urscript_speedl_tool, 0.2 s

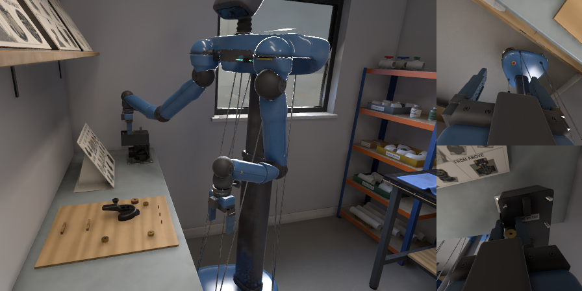R -548 480 1759, 0 100 0, -31 0 95, 28. L 31 588 917, 0 100 0, -61 0 79, 94. Base. Camera 1541, 1 30 95, 100 -4 0

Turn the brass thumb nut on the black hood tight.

speedl(in_tool([-0.087, -0.023, 0.000, 0.00, 0.00, 0.00]), a=5) # right
rq_move(178) # right
speedl(in_tool([0.000, 0.000, 0.000, 0.00, 0.00, 0.00]), a=5) # left
rq_move(0) # left
set_base([0.003, -0.002, 0.00])
